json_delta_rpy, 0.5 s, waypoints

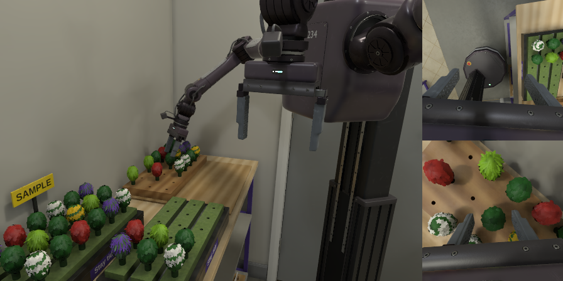R 397 -585 124, 37 9 -92, 24 -97 0, 62. L 332 258 417, 0 0 -100, 72 -70 0, 110. Base. Camera 566 690 546, -26 -93 -28, -96 26 2

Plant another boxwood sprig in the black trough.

{"right": {"position": {"x": 0.0, "y": 0.0, "z": -38.0}, "rotation": {"roll": 0.4, "pitch": 0.3, "yaw": -0.3}}, "left": {"position": {"x": 0.2, "y": 0.5, "z": -0.2}, "rotation": {"roll": 0.1, "pitch": 0.2, "yaw": 0.0}}, "base": {"forward": -0.6, "left": 0.2, "turn_left": 0.0}}
